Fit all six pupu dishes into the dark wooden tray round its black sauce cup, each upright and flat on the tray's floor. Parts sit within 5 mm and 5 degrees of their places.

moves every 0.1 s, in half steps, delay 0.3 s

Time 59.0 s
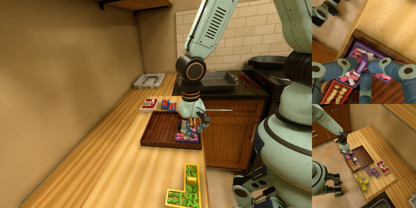C527 R524590360503600505402502521016t500480646i511509643m489509644e569454359

R478502409494410497500m495501502
R481508414494408499500i503501501
R483510416492410499500m498500501
R483512414494410499500i502500500
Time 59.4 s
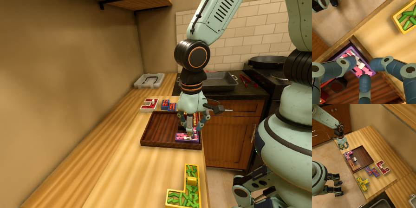C527 R522580348502600505403503475023t500478646i516510645m484511645e575451355

R481518416494418501500m499501500
R482522420494428501500
R486518435496448501500
R491512456498470502500
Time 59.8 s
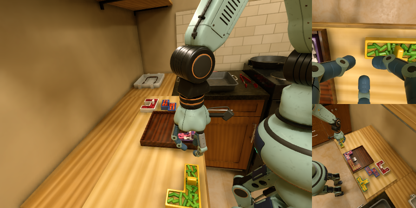C527 R518582329501600502441503419028t500478647i519511646m481511647e570454348

R495506477498486500500
hold
hold
hold
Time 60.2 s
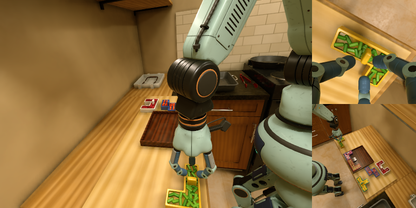C527 R515586315500600501476501403029t500477647i520511646m481512647e565458341

R500512500
R500526500
R498532500
R498532500t500504500i496498500m503498500
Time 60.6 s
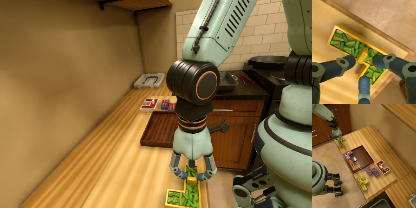C527 R515586313501600500480500402029t500477647i520511646m481512647e564458340

R500530500
R500528500t500501500i499500500m501499500
R500516500t500504498i496498498m505496498
R500506500t500501500i500501500m500499500
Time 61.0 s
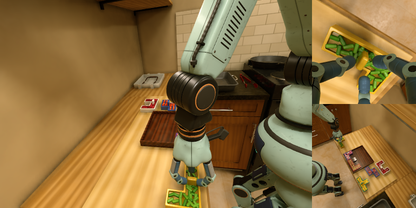C527 R514593313501600500480500402028t500478647i519511646m481511647e560461339

Rt500505498i495497498m505497498
Rt500507497i491495496m509495496
Rt500510496i488492494m512493494
Rt500509496
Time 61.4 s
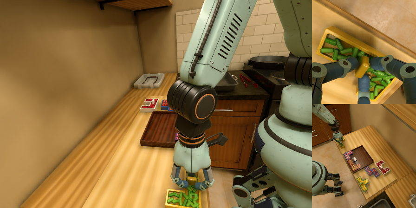C527 R514596313501600500480500402020t500482646i516509645m485509646e558463338

Rt500510496i494494497
Rm505493496
Rm504493497
Ri496493497m504492497
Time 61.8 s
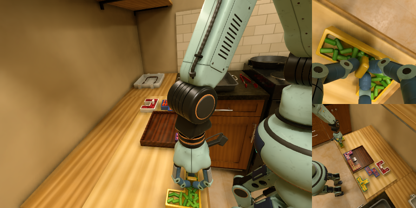C527 R514597313501600500480500402012t500484645i510508644m490508644e558463338

R500496500
R500484500
R500464500t500511495i496493497m503492496
R499438504500502500500
R496416512500508500500
R484418538502532500500t500510495i497492497m503491496
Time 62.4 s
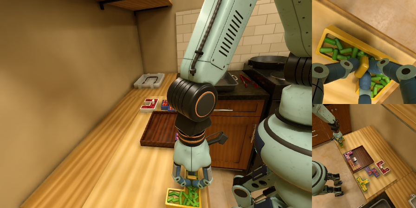C527 R514595313501600500480500402011t500484646i510507644m490507644e559462338

R469432568502558500500
R463464583502570498500
R462488585504576499500
R463500581504578499500t500511495i499493498m502492497
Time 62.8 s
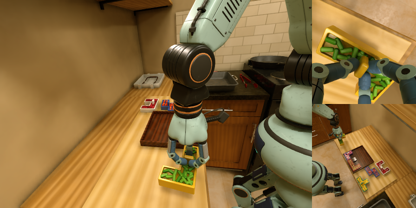C527 R512578319500600500463500407011t500484646i510507644m490507644e568455343

R466502578506578501500
R466502578506576501500
R465500582506576501500
R462502587506578501500
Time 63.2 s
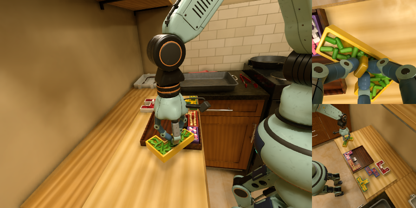C527 R504575337502600502419503441011t500483646i510507644m490506644e567455350

R459506591506574503500
R465520580506556503500i500492498m501492498
R474534563504538501500
R484538536502520500500
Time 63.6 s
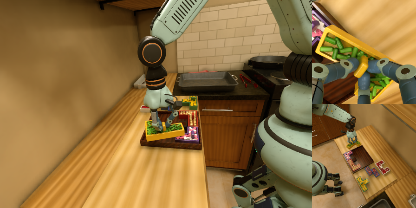C527 R496576356503600504400504496011t500483646i510507644m490506644e562458356

R494534513
R500520500
hold
hold
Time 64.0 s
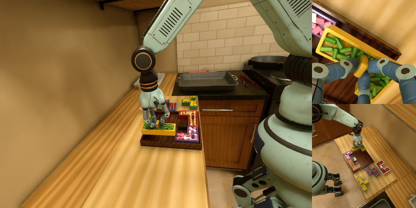C527 R491583367504600504402503521011t500483646i510506644m490506645e555464361

hold
R500500502499498504500t500512494i500492498
R500502502499498506500
R500502502497498506500
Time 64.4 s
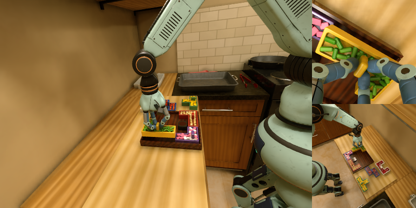C527 R491585367504600505402503520011t500483646i510506644m490506645e554465361

R500504502497500506500
R500506502497500504500
R500508500
R500512500
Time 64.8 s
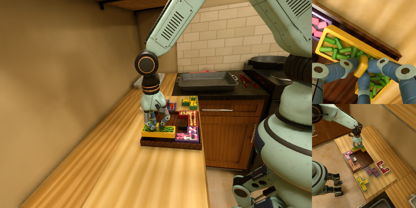C527 R491585367501600504402500519011t500483646i510506644m490506645e555464362

R502514500
R504516501
R504516503
R502516502
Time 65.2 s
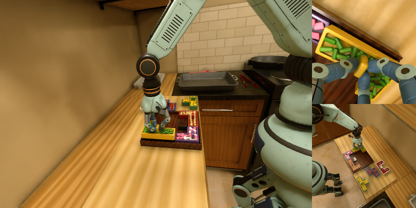C527 R491587367499600502402499519011t500483646i510506644m490506645e554465362

R500516500
R500514498
R498508498
hold
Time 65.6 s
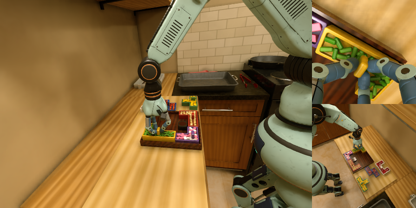C527 R491592368499600502402499519011t500483646i510506644m490506645e552466363

R500500500
hold
hold
Rt500510495i500496499m501496498
Rt500503499i500498500m500498500
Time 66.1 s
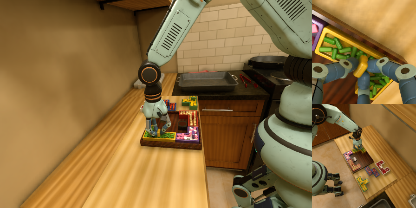C527 R491593368499600502402499519011t500483646i510506644m490506645e551467363

Rt500499500i501500500m499500500
Rt500497500i503501500m497501500
R500502500
hold
hold
Rt500501500
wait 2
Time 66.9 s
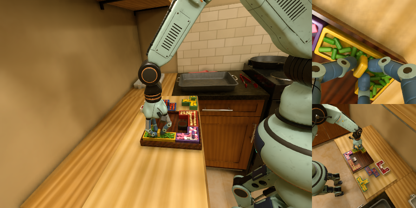C527 R491594368499600502402499519017t500480646i513508644m487508645e551467363

R500480500t500498500i502501500m498501500
R499460504500504500500
R499440520500526500500
R497434542500552502500i503501501m497502501
R496456566498574502500t500499500i504502501m496502501
R493486586498590502500i504502502
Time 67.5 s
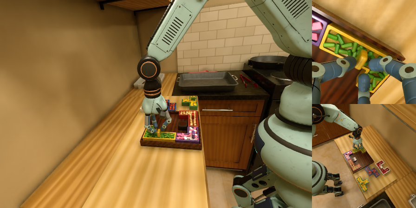C527 R491588368499600502403499523020t500479646i514508644m486508645e553465363

R492502588498594500500m497502501
R494504580500594500500i502501501
R496504576500594500500
R495504572500594502500
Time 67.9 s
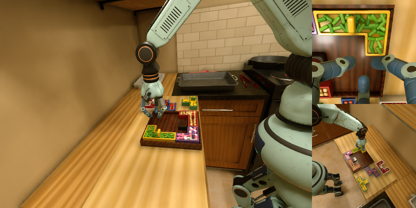C527 R490580384499600501431498573026t500478646i518510646m482510646e557463368

R495504572500594502500
R495504572500596500500
R495504570500594500500
R495504568502594500500
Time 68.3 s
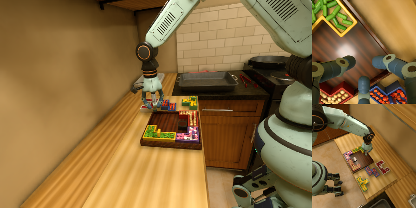C527 R489581400499600501496499600028t500478646i519511646m481511646e555466375

R495504572502594500500
R494506576500596500500
R494510578500594500500
R494512580500592500500
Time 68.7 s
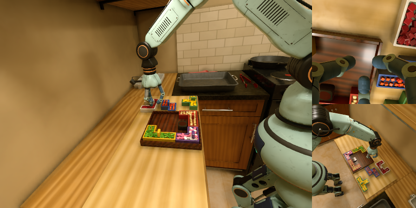C527 R488582416500600501563500578028t500478646i519511646m481511646e554471382

R493514584500588500500
R495516586502580500500
R497514570502558500500
R497510548500536500500
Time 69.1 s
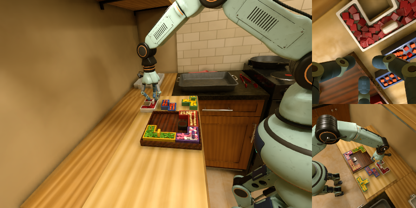C527 R486584433500600500598500519028t500478646i519511646m481511646e551478391

R498504524500516500500
R499502508502504500500
R500500500
hold
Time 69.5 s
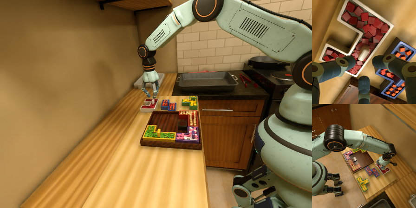C527 R486586447500600499598500480028t500478646i519511646m481511646e549487399

R500502500
R500512500
R500524498
R502530498
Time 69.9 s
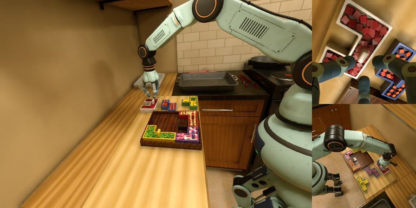C527 R486586447500600500598500480028t500478646i519511646m481511646e549487400

R502532500t500504500i497498500m503498500
R500530500t500502499i497498499m503498499
R500528500t500503500i497498500m503498500
R500516500t500503499i496498498m503498498
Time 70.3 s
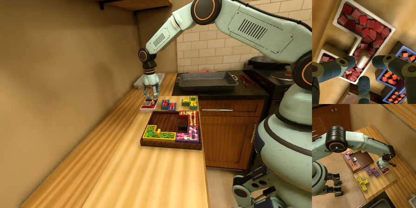C527 R486591447500600500598500480028t500478646i519511646m481511646e548489400

Rt500506498i492495496m508496497
Rt500510496i487493494m512493494
Rt500506498i491495496m508495497
R498500500t500508496i493495496m507495496
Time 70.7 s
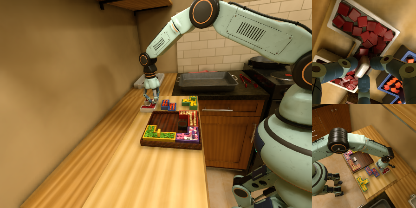C527 R486596447500600500598500480020t500482646i516509646m485509645e547492401

Rt500509496i496494497m505494497
Rt500510496
Ri496493497m504493497
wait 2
R500484500i497492498m504492497
R500464500
R502434498500498500500
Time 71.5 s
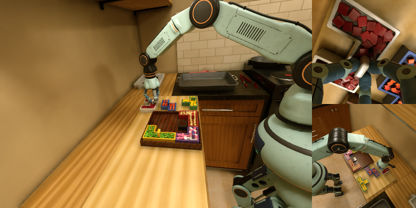C527 R486596447500600500598500480010t500484645i509508643m491507643e547492401

R504414490500490500500t500509495i493495495m506495496
R510420473498464498500
R515440458498436498500
R518466448498424498500i496495497
